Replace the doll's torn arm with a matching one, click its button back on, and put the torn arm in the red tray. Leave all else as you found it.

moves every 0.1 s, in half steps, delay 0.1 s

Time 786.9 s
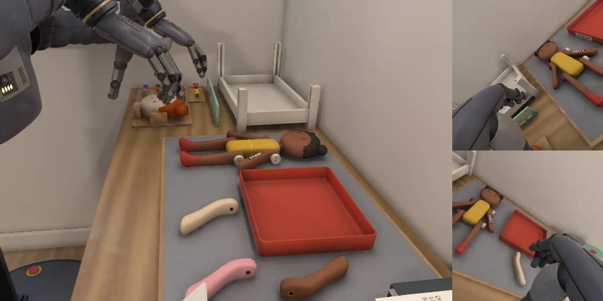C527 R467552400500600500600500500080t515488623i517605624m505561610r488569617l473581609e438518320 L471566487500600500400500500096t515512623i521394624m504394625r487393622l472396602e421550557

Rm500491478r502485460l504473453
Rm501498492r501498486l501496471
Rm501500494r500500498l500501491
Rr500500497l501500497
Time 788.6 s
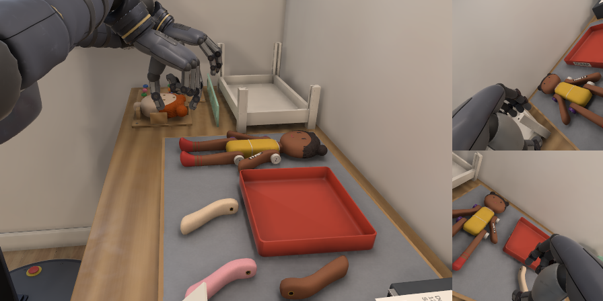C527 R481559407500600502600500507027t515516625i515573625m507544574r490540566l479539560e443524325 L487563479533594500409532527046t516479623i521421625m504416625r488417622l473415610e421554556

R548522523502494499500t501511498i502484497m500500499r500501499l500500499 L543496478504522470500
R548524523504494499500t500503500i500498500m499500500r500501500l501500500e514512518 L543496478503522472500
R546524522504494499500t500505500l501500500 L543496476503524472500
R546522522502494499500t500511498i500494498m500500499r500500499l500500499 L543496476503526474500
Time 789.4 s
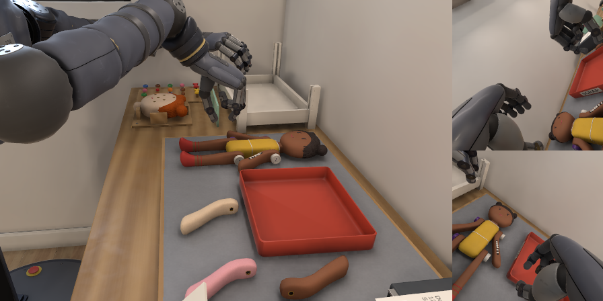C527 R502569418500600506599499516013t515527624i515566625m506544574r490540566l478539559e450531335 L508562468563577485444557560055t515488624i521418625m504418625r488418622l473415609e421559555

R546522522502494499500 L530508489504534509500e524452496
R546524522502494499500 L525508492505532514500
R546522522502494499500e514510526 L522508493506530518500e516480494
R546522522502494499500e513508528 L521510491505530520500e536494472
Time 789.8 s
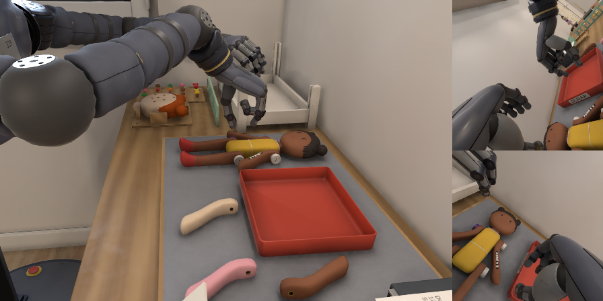C527 R512574423500600507598498521016t515525624i515569625m506544575r490541566l478539560e454535341 L514564465552581473458552574055t515488624i521418625m504418625r488418622l473415609e426551553

R546522522502494499500 L521510491505532520500e543504464
R546524522504494499500 L519512490505532520500e546510456
R546524520504494499500 L519512490506532518500e547502452
R543528519502494499500 L521512489506530518500e549500445
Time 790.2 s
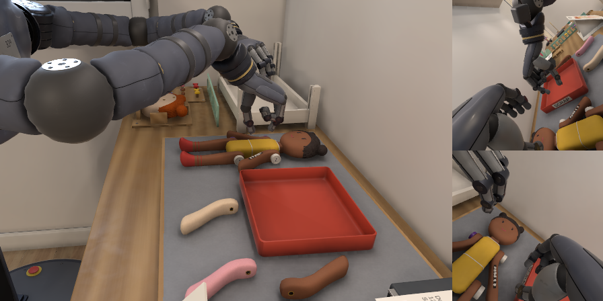C527 R522579428500600509597498526016t515525624i515569625m506544575r490541566l478539560e456537348 L518567463532589466469543585055t515488624i521418625m504418625r488418622l473415609e435551546

R537532518 L525528490506528518500e549502438
R529538514502496499500 L529552493504526516500
R522540510 L532568498503520511500
R514538508 L529578499502510507500
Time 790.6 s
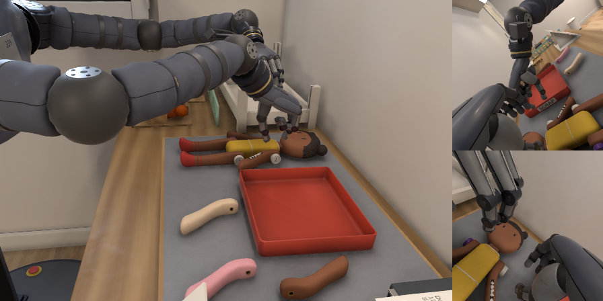C527 R531586432500599511595497530016t515525624i515569625m506544575r490541566l478539560e458542355 L523573461513593464484537591055t515488624i521418625m504418625r488418622l473415609e446552532

R507532504 L522574502
R503522503 L517560505
R500512500 L510538503
R500504500
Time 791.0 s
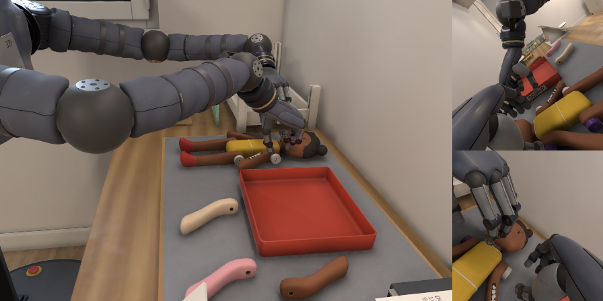C527 R533594433500599511595497530016t515525624i515569625m506544575r490541566l478539560e459546357 L528589461508593465487536592055t515488624i521418625m504418625r488418622l473415609e450557523

L500502500
hold
hold
R499510502500498500500 L500510500
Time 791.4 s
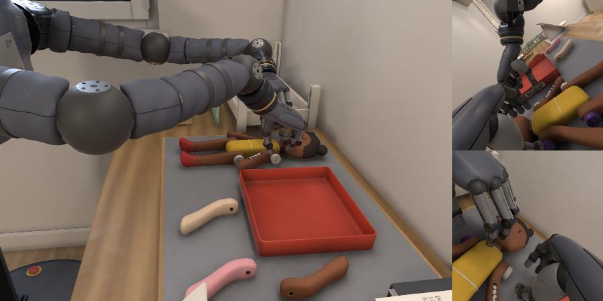C527 R533594433500599511595496530016t515525624i515569625m506544575r490541566l478539560e459546357 L529591461508593465487536592055t515488624i521418625m504418625r488418622l473415609e450558523

R501526504 L503528497500502500500
R501536511 L503540495
R500536515 L502540492
R499526520 L500536494e502508492
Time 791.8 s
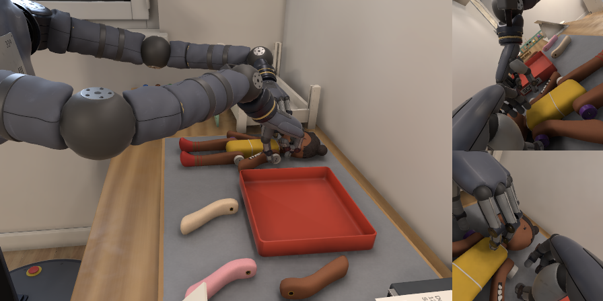C527 R533600435500599511595497531016t515525624i515569625m506544575r490541566l478539560e459549359 L529597460508593465488536593055t515488624i521418625m504418625r488418622l473415609e450560520

R496512522 L501532496
R498504516 L500532500
L500532500m500501501
Rt501499500 Li500502501
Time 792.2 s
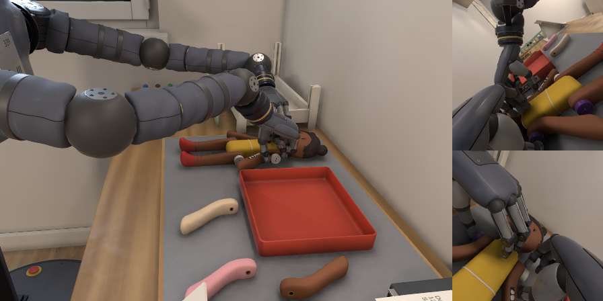C527 R532602439500599511595496531016t514525624i515569625m506544575r490541566l478539560e459550362 L529600460509592462488538592057t515488624i521416625m504416625r488417622l473415609e450562519

L501530498507500504500r499501500
Li500503501m500503501
hold
R506502500 Li501504501m500504501r499502500
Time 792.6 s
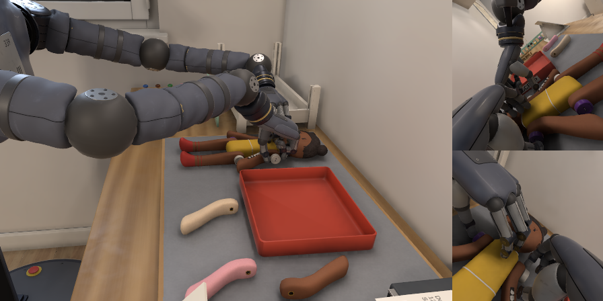C527 R532602439500599511595496531017t515524624i515569625m506544575r490541566l478539560e459551363 L529600460509592462488539591057t515488624i521416625m504416625r488417622l473415609e450562519

R509504498 L503530497
Li501504501m500504501
R506506500 Li501504500
Lm500504500
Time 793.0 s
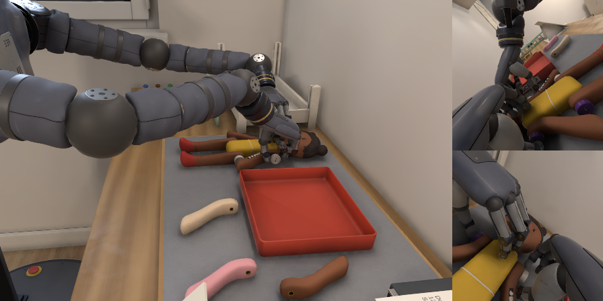C527 R533602439500599511595496531017t515524624i515569625m506544575r490541566l478539560e459551363 L529599460509592461488539591056t515488624i521417626m504417626r488418622l473415609e450562519

Li501504500
hold
Rt500502500i500499500
Rt500505500i500497500
R504506501 Li501504500
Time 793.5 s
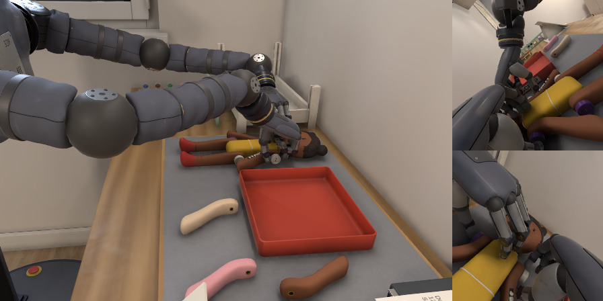C527 R533602439500599511595496531017t515524624i515569625m506544575r490541566l478539560e459551363 L529599460509592462488539591055t515488624i521418626m504418625r488418621l473415609e450562519

Rt500504500i500497500 Lr499500501
Rt500499500i500496500
R506504502
Ri500496500 Lm500504500r499499500
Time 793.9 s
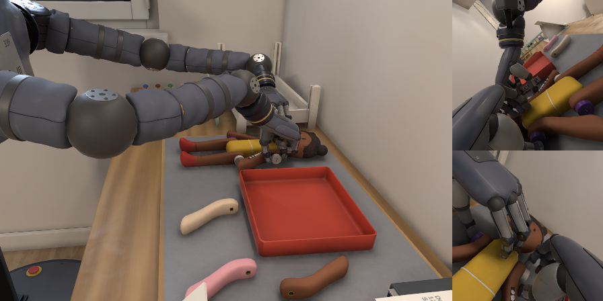C527 R533603439500599511595496531012t515527625i515565625m506544574r490541566l478539560e459551363 L529599460509592462488539591055t515488624i521418625m504418625r488419622l473415609e450562519

Ri500496500
Ri500496500
Rt501512497i501491497m500500499r500500499l501500499
Rt502523493i503482493m500500497r500500497l501500497
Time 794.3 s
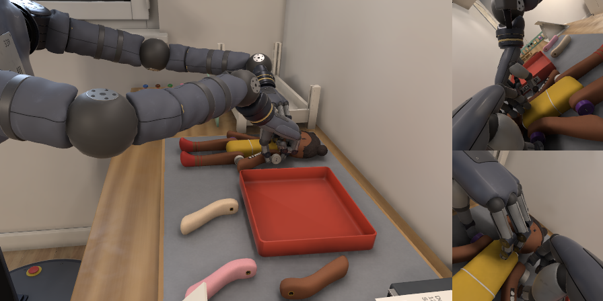C527 R533603439500599511595496531013t515525624i515562626m506544574r490541566l478539560e459551363 L529599460509592462488539591055t515488624i521418625m504418625r488418621l473415609e450562519

Rt502523493i503481492 Li501505500r499498501
Rt502522493i504481492m500500497r500500497
Rm500500497r500500497l501501497 Lr498498501
Rm500500497 Lm499504500
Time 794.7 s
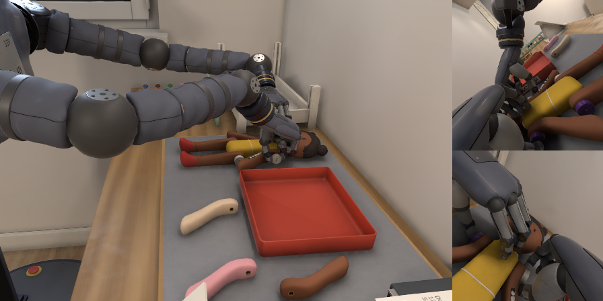C527 R533603439500599511595496531009t515528624i516561625m506544572r490540563l479539557e459551363 L529599460509592462488539591055t515488624i521418625m504418625r488418622l473415609e450562519

Rt502525491i503477490m500500497r500500497
R503504503t502530489i503472487m500500497r500500497l500500498
Rt503534486i504468484m500500497l500500498 Lt501500500
Rt503538482i504464480m500500497r500501497l500500498
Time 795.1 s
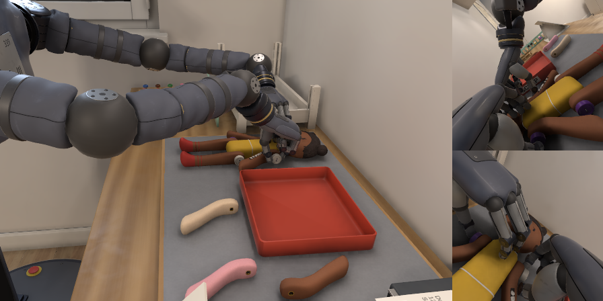C527 R533603439501599511595496530009t516529624i519561625m506544568r490540560l479540554e459551363 L529599460509592462488539591055t515488624i521418625m504418625r488418622l473415609e450562519

Rt504541479i507461477m500500497l500501498 Lr498497500
Rt504537483i507466481m500500497
Rt502522492i504479491m500500499 L500526500
Rt500503499i500496499m500500501r500500501l500499501 L501514502m500504501
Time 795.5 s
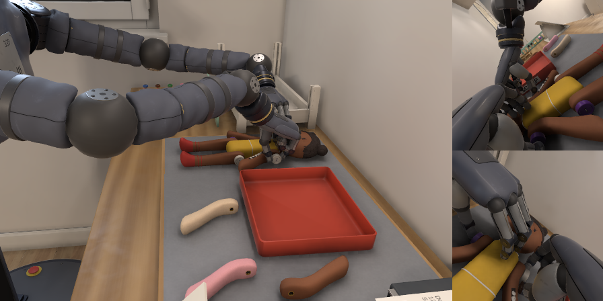C527 R533602439500599511595496530008t515530624i516561625m506544564r491541557l479541551e459551363 L529599460509592462488539591056t515489624i521418625m504418625r487418622l473415609e450562519

Rt500499500i499501500m500500502 L501500504
Rt500498500i499503500 L501486504
Rt500498500i500504500 L500480506m501503500r501501500
Rt500497500i500504500 Li499498500m501499499
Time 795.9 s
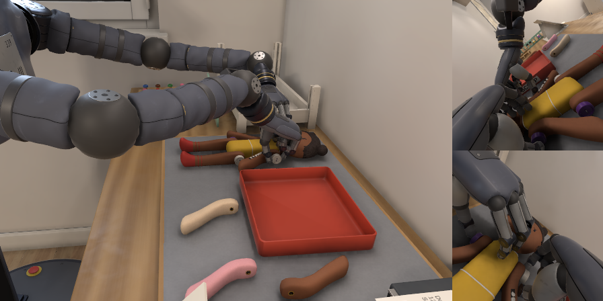C527 R533603439500599511595496531012t515526624i515562625m506544565r491541558l479540552e459551363 L529598460508593464488536592052t515489624i522422625m503421626r486416622l473415609e450561520

L500496500i499496500m500497499r501502500
Lr501501500
Lt499500500m500498500
Rt501498500 Li500499500
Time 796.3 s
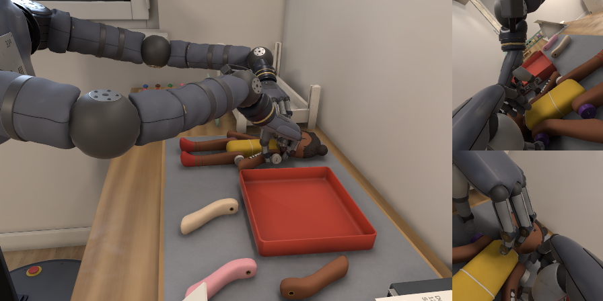C527 R533603439500599511595496531016t515524624i515566625m506544565r491541558l478540552e459551363 L529596461508593465488536593054t516488624i521419625m504419625r487417622l473415609e450560520

hold
R498500499t501499499
R496498499
R496498499
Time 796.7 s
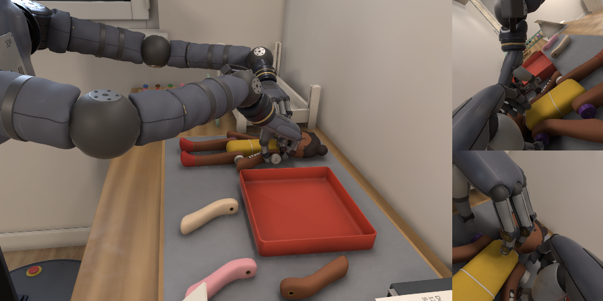C527 R533603439500599511595496531018t515523624i515566625m506544565r491541558l478540552e459551363 L529596461507593465488536593055t515488624i521419625m504419625r488417622l473415609e450560520

hold
hold
R500498492t500500501e500492492 L499512496500498500500
R502496486 L500526492
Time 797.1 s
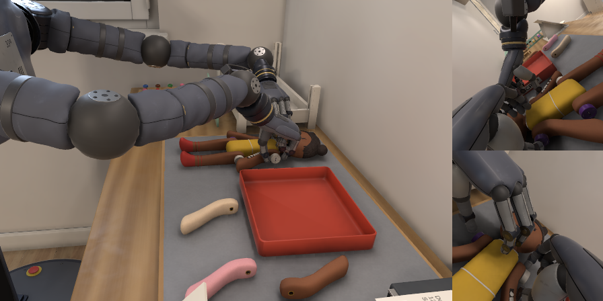C527 R533603439500599511595496531017t516523623i515566625m506544565r491541558l478540552e459551363 L529596461507593465488536593055t515488624i521418625m504419625r488417622l473415609e450560520

R502498494t500501501i500501500m500500502r500500502l501500502 L500534494500498500500
R498500508i500502500r500499504l500500502 L501534498
R499504510m500498504r500499504l500500504 L500534500r499500500
R503506505i500502500m500498504r499499504 L500534500
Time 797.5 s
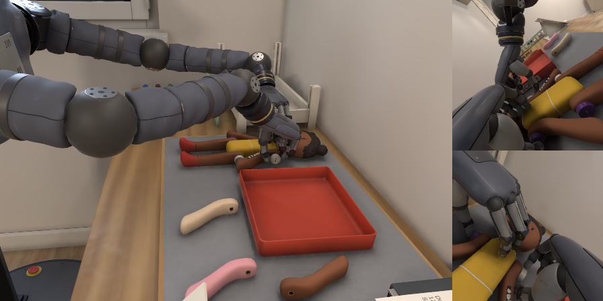C527 R532602438500599511595496531017t516523624i515567625m506544567r491541560l479540554e459550362 L529599460509593463487538592056t515489624i521417625m504418625r488417622l473415609e450562520

Rt500501500m500499504r499500503l500500503 L501532498
Rr500500502 Lr499502500
Rm500501502r500500502l500500502 Li500502500m500501501
Rr500500501 Li500503500r499503500
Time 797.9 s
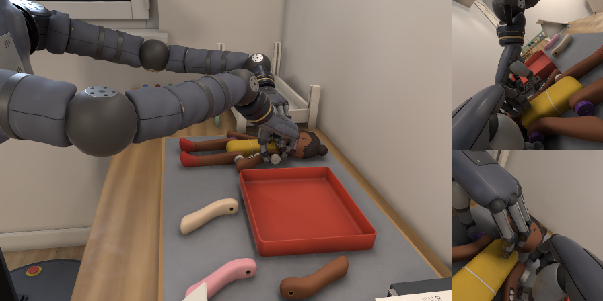C527 R532602439500599511595496531017t515524624i515569625m507542572r490540565l478540558e459550363 L529600460509592462487539591057t515489624i521417625m504417625r488416621l473415609e450563520

R506504500m500501502
R509506498 Li500503501
R509506498 Lm500501502
hold
R504504499 Li501503501
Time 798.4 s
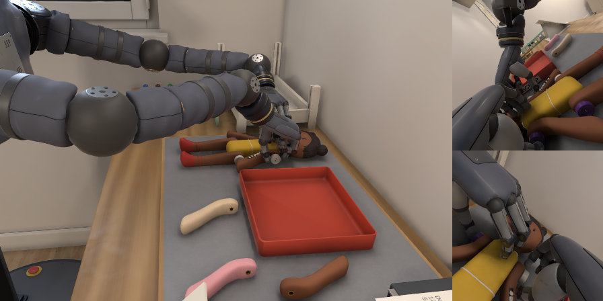C527 R533602439500599511595496531017t515524624i515569625m507543573r490540565l478540559e459550363 L529600460509592462487539591056t515489624i521417625m504418625r488417621l473415609e450563520

Lr499503500
Li501503500
R506506500
R506508500m500500501r500500501l501499501 Li501503500
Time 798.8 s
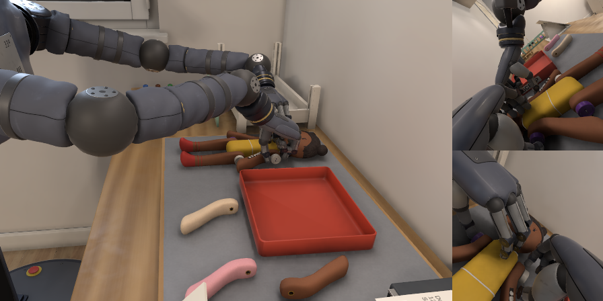C527 R533602439500599511595496531017t515524624i515569625m507543573r490540565l478540559e459550363 L529599460510592462487539591056t515489624i521418626m504418625r488418621l473415609e450563520

Li501503500r499502501
hold
hold
Rt500505500i500497500
R504504501 Lr499501500
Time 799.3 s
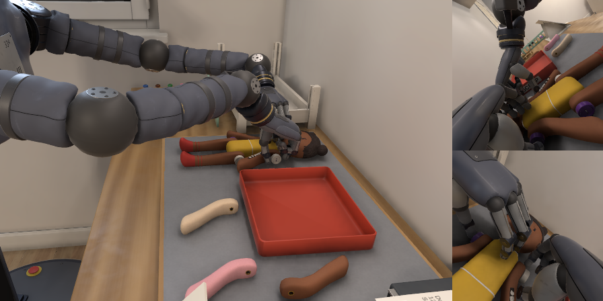C527 R533603439500599511595496531017t515524624i515569625m507543574r490540566l479539560e459550363 L529599459510592462487539591056t515489624i521418626m504419625r488418622l473415609e450563520

hold
Rt500499500i499497500
Ri499497501 Li501504499
R506504502i500497501
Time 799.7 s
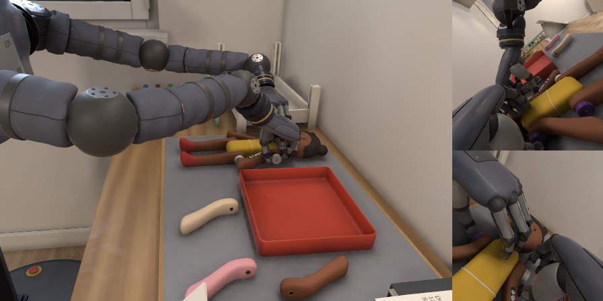C527 R533603439500599511595496531013t515526625i515566625m507543574r490540566l479539560e459550363 L529599460510592462487539591056t515489624i521418626m504418625r488418622l473415609e450563520

Ri501495500
Ri501493500 Lm501499501
Ri501493500 Li500503500r498500500
Rt502515496i502486495m500500499r500500498l500501499
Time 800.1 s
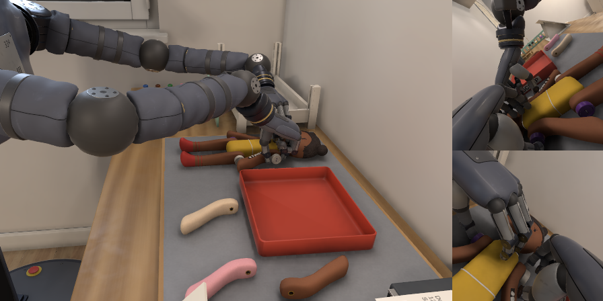C527 R533603439500599511595496531013t514525625i516562626m507543574r490540566l479539560e459550364 L529599459510592462487539591055t515489624i522418625m504418625r488418622l473415609e450563520

Rt503529490i504475488m500500497r500500497l500500497
Rt505539484i507467481l501500497 Li500504501
Rt504538483i506465479m500500497r500500497l501500497
Rt504541480i505461475m500500497r500500497l501501497 Li500504501
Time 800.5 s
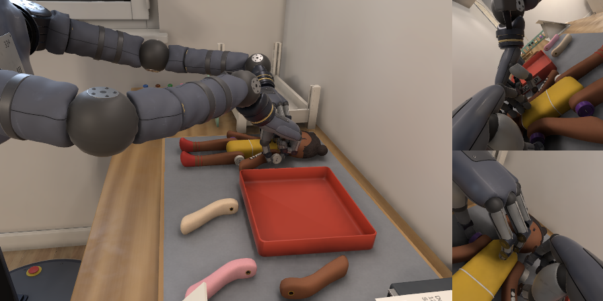C527 R533603439500599511595496530008t516528624i518560625m507543571r490540563l479539557e459550364 L529599460510592462487539591056t515489624i521418625m504417625r487418621l473415609e450563520

Rt505544476i509458472m500500497 Lm500501501
Rt503532486i506469484 L502530499
Rt501511497i502488496m500500501r500500501l500499501 L502518501m500502501
Rt500498500i501500500m500500502 L501504502i500504500r499501500
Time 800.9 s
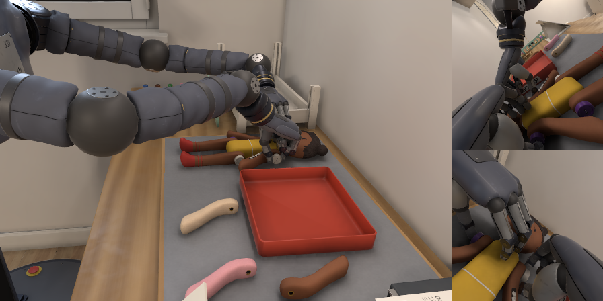C527 R533603439500599511595496531008t515529624i516560625m507544569r490540561l479540555e459550364 L529599460509592462487539591056t515489624i521418626m504417626r487418621l473415609e450563520

Rt500498500i500502500 L501492504m500502500
Rt501498500i500503500 L500482506
Rt500497500i499504500 L501482504i499500500r501500500
Rt500497500i499507500m500500502r500500502l500500502 Li500497500m500499499
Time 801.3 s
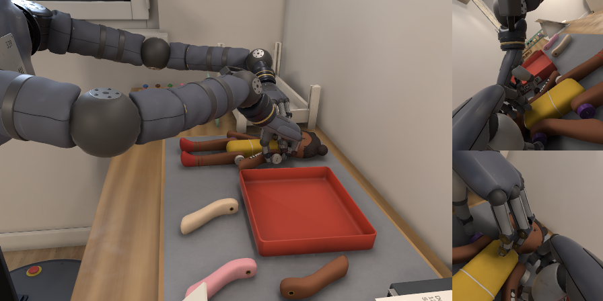C527 R534603439500599511595497531013t515525624i516563625m507544571r490540562l479539556e459550364 L529597461508593465486536592054t515489624i521422626m504419626r486418621l473415609e450561521

Rl500500503
Rt500497500m500500502r500500502
Rt500499500m499500502r500500502
Rt500501500l500500501
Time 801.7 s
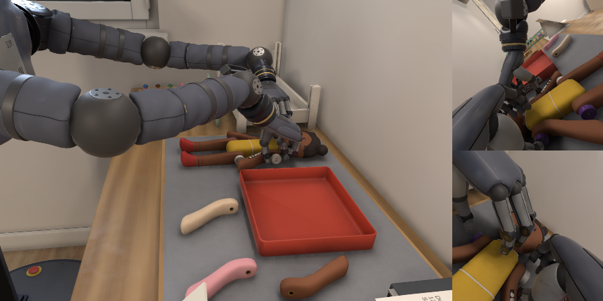C527 R534603439500599511595497531019t515522624i515569625m507544573r490540564l479539558e459550364 L529596461508593465486536592055t515489624i521419626m504418625r487418621l473415609e450561521

R498498499r500501501
R496496501t500502500r500501501
R496496501
hold
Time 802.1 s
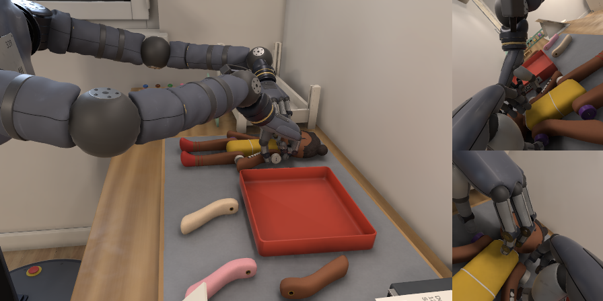C527 R533603439500599511595496531018t515523624i515569625m506543574r490540566l478539559e459550363 L529596461508593465486536592056t515489624i521419626m504418625r487418621l473415609e450561521

Rt500501501
hold
R501500498
R501500490 L499510496e501500498
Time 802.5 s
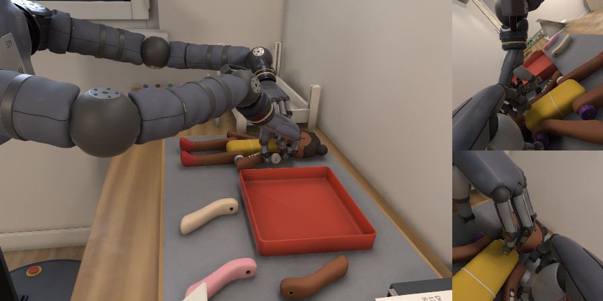C527 R533603439500599511595496531017t515524625i515569625m506543574r490540566l478539559e459550363 L529596461508593465486536592056t515489624i521419626m504418625r487418621l473415609e450561521

R502498484 L500524492500502500500e500502492
R502500494 L502532494
R500500508 L501532498
R499502512 L499534502r500499500
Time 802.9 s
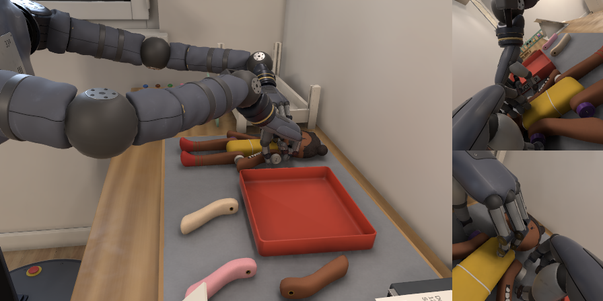C527 R533602438500599511595496531017t515524625i515569625m506543574r490540566l478539559e459550362 L529599460508593464488537592056t515489624i521418625m504418625r488418621l473415609e450561520

R503504505 Lm500501500
hold
Lm500503500
L501530498i500503500
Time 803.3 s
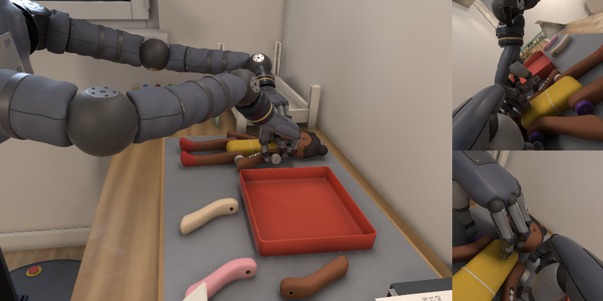C527 R533602439500599511595496531017t515524625i515569625m506543574r490540566l478539559e459550363 L529600460509592462488539591058t515489624i521416625m504416625r488417621l473415609e450562519

Lm500504500
R506504500 Li500504501m500504501r499501501
R509506498 Lm500505501
Li500504501
hold
Li501504500
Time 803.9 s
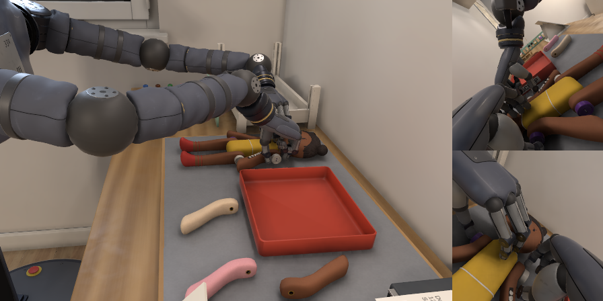C527 R533603439500599511595496531017t515524625i515569625m506543574r490540566l478539559e459550363 L529600460509592462488539591057t515489624i521417626m504417625r488418622l473415609e450562519

Lm500505500
Rt500504500i500498500
Rt500507500i500495500 Li501504500r499500500
R506506502
Rt500501499i500495500 Lr499499499
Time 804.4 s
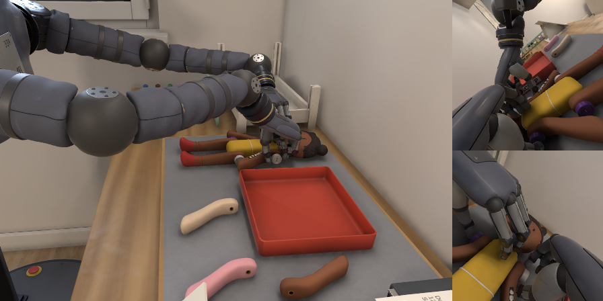C527 R533602439500599511595496531014t515527625i515568625m506543574r490540566l478539559e459550363 L529599460509592462488539591056t515489624i521418625m504418625r488418622l473415609e450562519

Ri500495500
Ri500495500
Ri500494500
R504504501t501507498i501494498 Lm500505500
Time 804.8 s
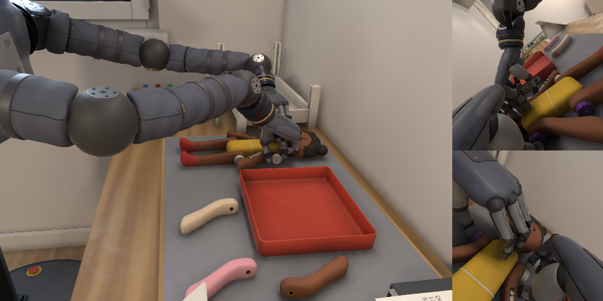C527 R533603439500599511595496531012t515526624i515562626m506543574r490540566l478539559e459550364 L529599459509592462488539591056t515489624i521418625m504418625r487418621l473415609e450562519

R504504501499500502500t503526492i504477490m500500498r500500498l500501498 Li501504501
Rt505542481i508463478m500500497r500500497l501500497
Rt507548475i510458472l501501497 Lr500499501
Rt506547475m500500497r500500497l501501498
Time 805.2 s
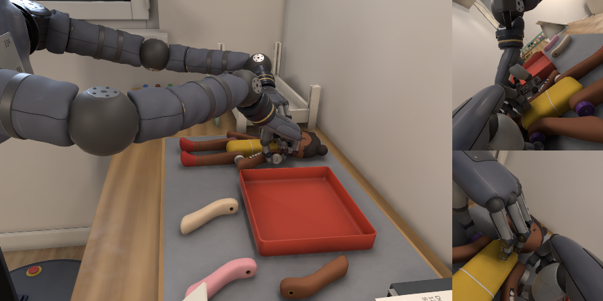C527 R533603439500599511595497530009t515528624i516560625m506544572r490540564l479539558e459550364 L529599460509592462488539591056t515489624i521418626m504418625r487418621l473415609e450562519

Ri510458472m500500497r500500497l501501498
Rt504541481i508462478l500500498 Li501505500
Rt501518494i503482493m500499500r500500501l500499500 L500522500
Rt500499500i500500499m500500502l500500501 L499508502
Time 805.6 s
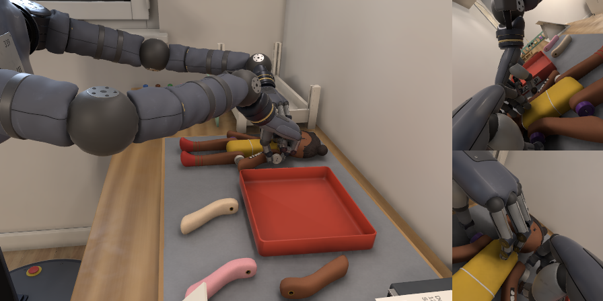C527 R533603439500599511595497530008t516529624i516560625m506544569r490540561l479540555e459550364 L529599460509592462488539591056t515489624i521418626m504418626r487417622l473415609e450562519

Rt500498500i500502500 L501494504
Rt500498500i500504500l500500501 L500482506r500501500
Rt500498499i500504500 L499480504i500502500
Rt500497500i499507501m500500501r500500502l500500501 Li499497500m500497500
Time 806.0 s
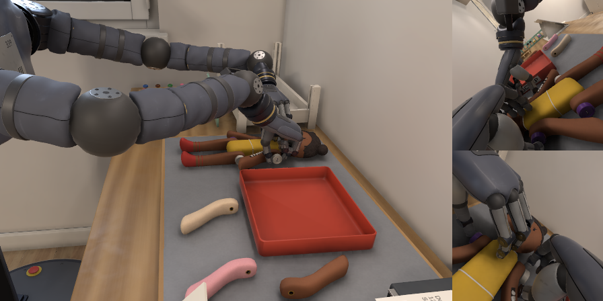C527 R534603439500599511595497531013t515525624i516562625m506544571r490540563l479540556e459550364 L529598460508593464487536592052t515489624i522422626m504422625r487417622l473415609e450561520

Rm500500502l500500502 Li499496500m500496500
Rt500500501r500500502
Rt500502500i500502500m500500502r500500502l500500502 Lm500498500
hold
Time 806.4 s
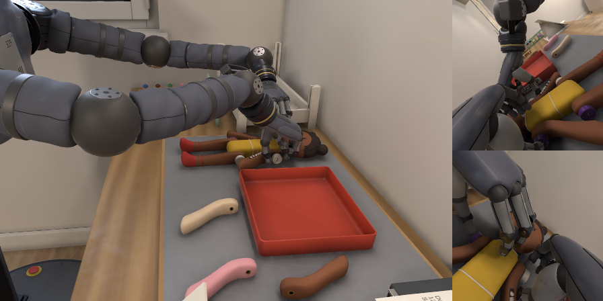C527 R534603439500599511595497531019t515522624i515568626m506544573r490540565l479540558e459550364 L529596460508593465487536593055t515489624i521419626m504419625r487418622l473415609e450560521

R498500499 L500500500
R496498501l500499501
R496498501
hold
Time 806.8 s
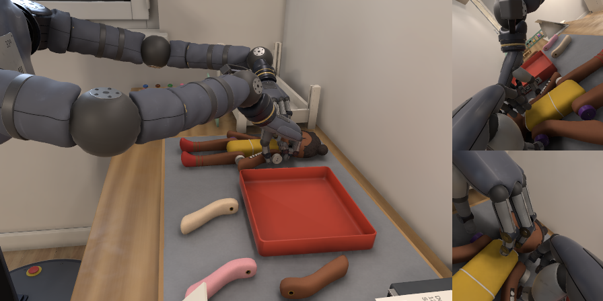C527 R533603439500599511595497531017t515524624i515569626m506544574r490540566l478539559e459550364 L529596460508593465487536593055t515489624i521419626m504418625r487418622l473415609e450560521

hold
R503496490 L501514498
R502496484501500498500 L502526494498498499500
R502498494 L501534496
